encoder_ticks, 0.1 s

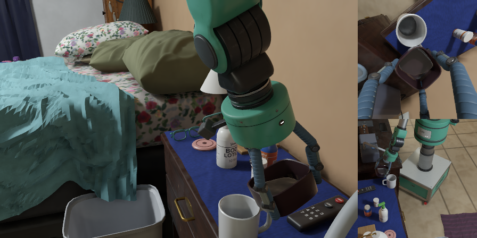R joints -3 23 38 89 -54 19 88, 783 -35 149, 32 -24 -92, 57 82 -2, 101. Torso joints 154. Camera 307 -104 454, 81 48 -35, 50 -87 -4
2011,2304,2483,3066,1435,2262,3045,101,154

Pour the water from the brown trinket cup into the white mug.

1976,2257,2586,3004,1275,2339,3202,76,154
